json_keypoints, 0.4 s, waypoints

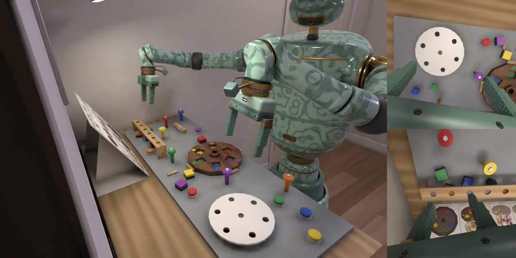R 477 -561 188, 18 0 -98, 0 100 0, 54. L 591 72 255, 22 -7 -97, -31 -95 0, 110. Base. Camera 1019 376 550, -59 -67 -45, -73 68 -5
{"right": {"points": [455.7, -561.2, 306.5, 477.1, -598.2, 188.4, 476.8, -524.4, 188.3]}, "left": {"points": [565.5, 81.0, 371.5, 571.2, 10.5, 254.8, 611.5, 134.1, 254.5]}, "base": [0.0, 0.0, 0.000]}

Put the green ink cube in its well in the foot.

{"right": {"points": [452.7, -591.4, 176.9, 478.0, -626.7, 59.1, 471.3, -553.1, 58.7]}, "left": {"points": [565.3, 81.2, 371.3, 571.0, 10.7, 254.5, 611.3, 134.3, 254.3]}}
